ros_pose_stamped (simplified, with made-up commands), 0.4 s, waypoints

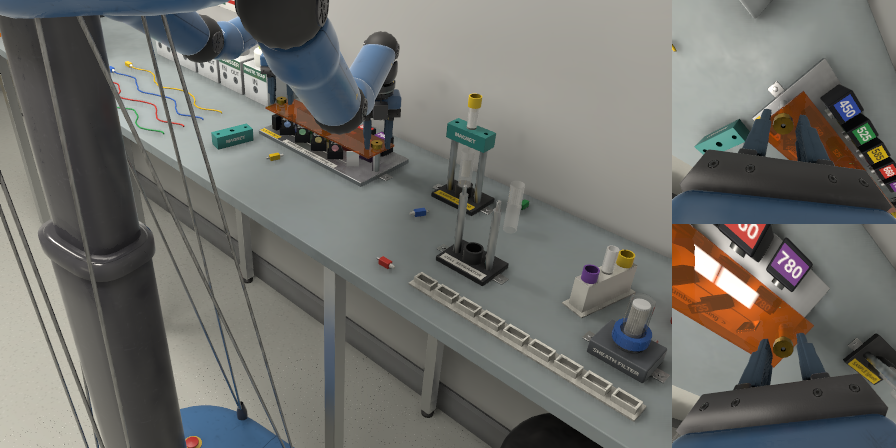R 621 -6 86, 0 0 -100, 65 -76 0, 36. L 671 335 86, 0 0 -100, 51 -86 0, 36. Base. Camera -564 -800 824, 65 50 -56, 61 -79 0
right_pose: {position: {x: 0.6211, y: -0.0062, z: 0.0864}, orientation: {x: 0.938, y: 0.345, z: 0.000, w: 0.000}}
right_gripper: {position: 0.0363}
left_pose: {position: {x: 0.6713, y: 0.3348, z: 0.0860}, orientation: {x: -0.964, y: -0.266, z: 0.000, w: 0.002}}
left_gripper: {position: 0.0363}
base: {forward: 0.0000, left: 0.0000, turn_left: 0.000}

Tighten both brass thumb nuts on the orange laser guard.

right_pose: {position: {x: 0.6205, y: -0.0066, z: 0.0853}, orientation: {x: 0.916, y: 0.401, z: 0.000, w: 0.000}}
left_pose: {position: {x: 0.6718, y: 0.3352, z: 0.0849}, orientation: {x: -0.947, y: -0.320, z: 0.001, w: 0.002}}
base: {forward: 0.0000, left: -0.0001, turn_left: 0.000}
